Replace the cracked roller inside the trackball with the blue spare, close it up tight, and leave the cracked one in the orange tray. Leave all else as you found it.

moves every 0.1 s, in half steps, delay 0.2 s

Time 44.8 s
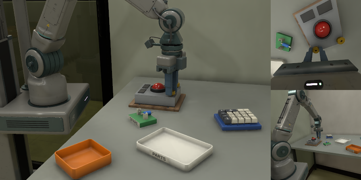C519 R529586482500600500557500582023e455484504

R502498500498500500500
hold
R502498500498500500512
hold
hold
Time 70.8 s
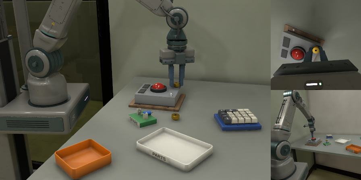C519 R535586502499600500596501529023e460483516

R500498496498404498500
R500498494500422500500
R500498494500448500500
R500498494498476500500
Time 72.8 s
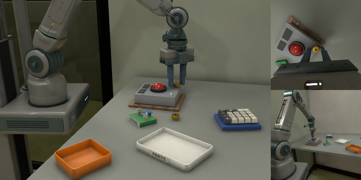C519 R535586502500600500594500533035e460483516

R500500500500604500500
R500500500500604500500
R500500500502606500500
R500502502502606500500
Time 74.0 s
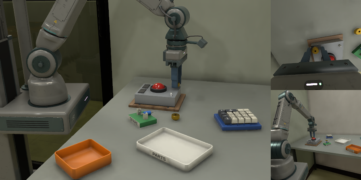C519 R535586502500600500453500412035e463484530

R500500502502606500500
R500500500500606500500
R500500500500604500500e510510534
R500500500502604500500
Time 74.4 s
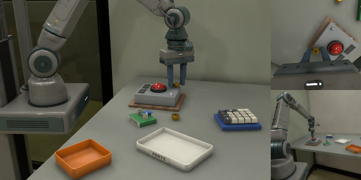C519 R535586502500600500407500463035e465485535

R500500500502606500500
R500500500500606500500
R500500502500604500500
R500500500500604500500
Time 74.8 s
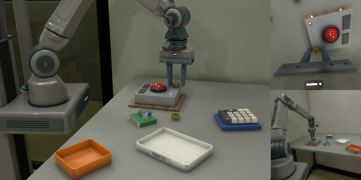C519 R535586502500600500413500550035e467488541

R498502498502606500500
R500500500502606500500
R500500500500602502500e518524539
R500500502500586502500
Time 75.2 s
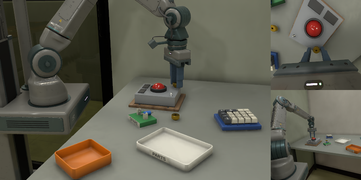C519 R535586502500600500475500597035e469491548

R500500502500566500500
R500500498500536500500
R500502500500512500500
hold
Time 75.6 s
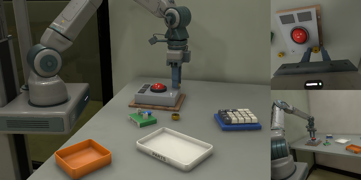C519 R535586502500600500539500592035e472495555

hold
R500500498500498500465
hold
hold
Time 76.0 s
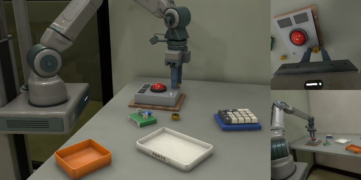C519 R535586502500600500544500590035e472495555

hold
R500498498500496500500
R500498500500474500500
R500498500500448500500
R500498498500422500500
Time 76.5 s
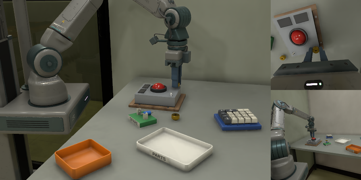C519 R535586502500600500542500591023e472495555

R500498498498404500500
R500498498498396500500
R500498498498396498500
R500498498498396498500
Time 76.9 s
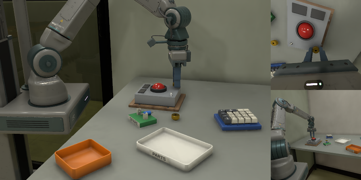C519 R535586502500600500489500599023e470492550

R500498496498394498500
R500498496498394498500
R500498496498394498500
R500498496498394498500
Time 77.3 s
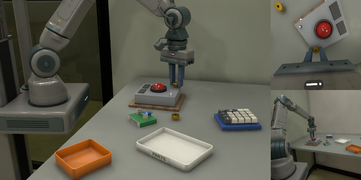C519 R535586502500600501428499569023e467488542

R502498496498396498500
R502498496498396496500e491492480
R502498496498394496500
R502498496498394496500
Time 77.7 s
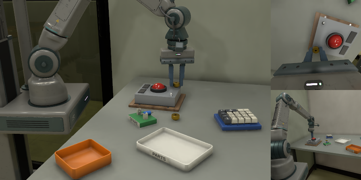C519 R535586503499600501401499487023e465486536

R504498496500396496500
R504498496500396498500
R504498496500394498500
R504498498500394498500
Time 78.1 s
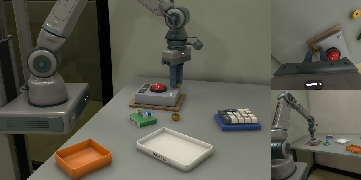C519 R535586502499600500433499426023e464484531

R504498498500394498500
R504498498500394498500
R504498498500396498500
R504498498500396498500
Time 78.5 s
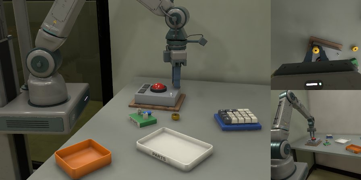C519 R535586502499600500516500401023e462484526

R504498500500394498500
R504498500500394498500
R502498500500394500500
R502498500500394500500
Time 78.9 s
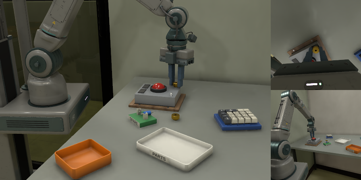C519 R535586502499600500582500443023e461483521

R502498500500396500500
R502498500500396500500
R502498500500394500500
R500498500498394500500e495500486
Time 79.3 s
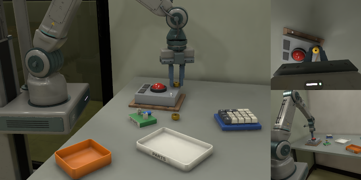C519 R535586502500600500598500518023e460483516

R500498500498398500500
R500498500498412500500
R500498500498434500500
R500498500498464500500
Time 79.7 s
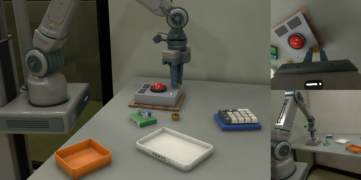C519 R535586502500600500556500583023e459484512

R500498500498488500500
hold
hold
hold
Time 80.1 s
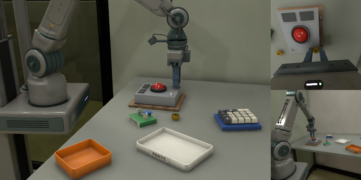C519 R535586502500600500527500596023e459484510

hold
R500496500
hold
hold
R500496500498500500512
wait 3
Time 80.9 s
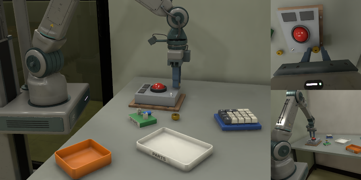C519 R535586502500600500527500596035e458484510

R498500498500514500500
R498500498500538500500
R500500500502566500500
R500500500502588500500
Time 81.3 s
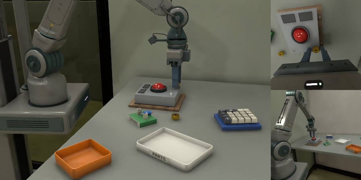C519 R535585502500600500535500594035e458484511

R500500500500600500500
R500500500500606500500
R500500500500606500500
R500500500502604500500
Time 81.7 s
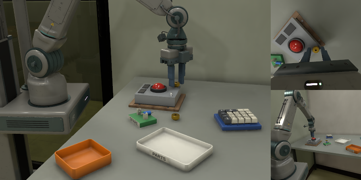C519 R535585502500600500580500560035e459483514

R500500500502606500500
R500500498500606500500
R500500500500604500500e505500528
R500500500500606500500
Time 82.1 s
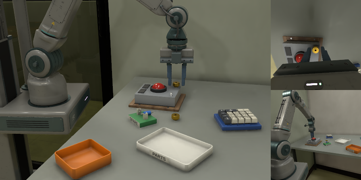C519 R535586502500600500596500474035e460483518

R500500500500606500500
R500500500502604500500
R500500500502604500500
R500500500502606500500
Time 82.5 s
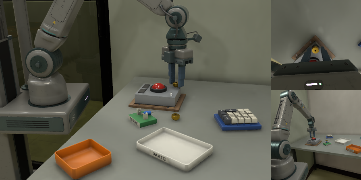C519 R535586502500600500549500413035e461483524

R500500500500606500500
R500500500500606500500
R500500500502604500500
R500500500502604500500
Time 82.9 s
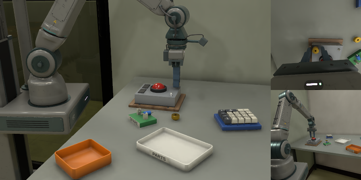C519 R535586502500600500471500404035e462484528

R500500500500606500500e509506530
R500500500500606500500
R500500500502606500500
R500500500502604500500
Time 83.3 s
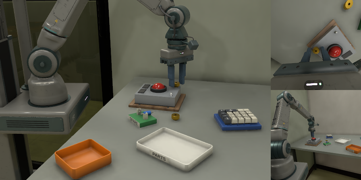C519 R535586502500600500411500454035e464485533

R500500500500604500500
R500500500500606500500
R500500500502606500500
R500500500502604500500e514516535
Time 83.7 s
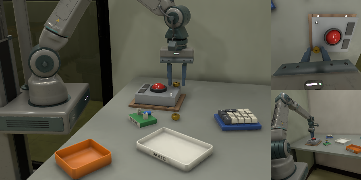C519 R535586502500600500402500521035e466486539

R500500500500604500500
R500500500500606500500
R500500500502606500500
R500502500502604502500
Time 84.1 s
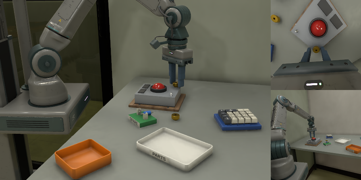C519 R535585502500600500456500590035e468489546

R500500500500594502500
R500500500500578500500
R500500500500552500500
R500500498500522500500
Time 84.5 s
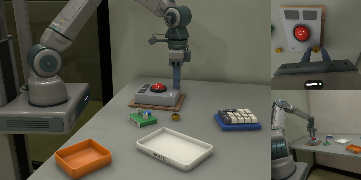C519 R535585502500600500528500596035e471493553

hold
R500500500500500500500
hold
hold
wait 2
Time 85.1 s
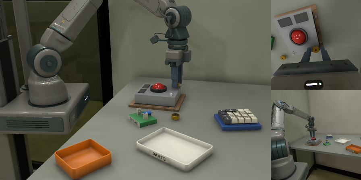C519 R535586502500600500544500590035e472495555

R500502500
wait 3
R498500500500500500465
hold
hold
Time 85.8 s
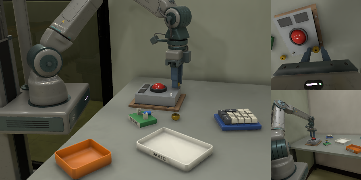C519 R535586502500600500544500590035e473495555

hold
R500498500500486500500
R500498500500462500500
R500498500500434500500
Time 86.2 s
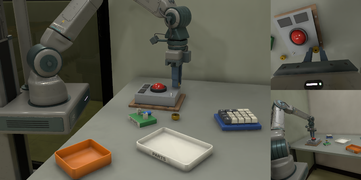C519 R535586502500600500542500591023e472495555

R500498498498412500500
R500498498498400500500
R500498498498396498500
R500498498498394498500
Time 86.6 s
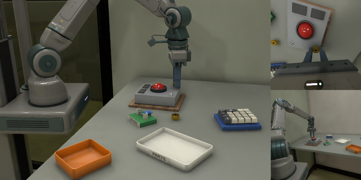C519 R535586502500600500489500599023e471492550

R500498496498394498500
R500498496498396498500
R500498496498396498500
R500498496498394498500
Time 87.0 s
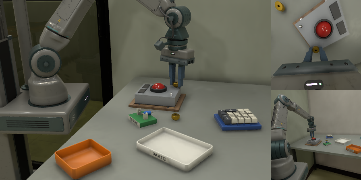C519 R535586503499600501421499561023e468488543

R502498494498394498500
R502498494498396498500
R502498494498396496500
R504498494500394496500e491494480
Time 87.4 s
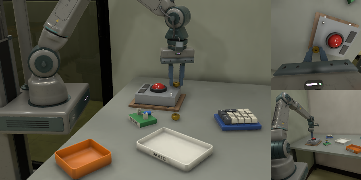C519 R535586503499600500401499486023e465486536

R504498496500394498500
R504498496500396496500
R506498496500396496500
R506498496500394498500
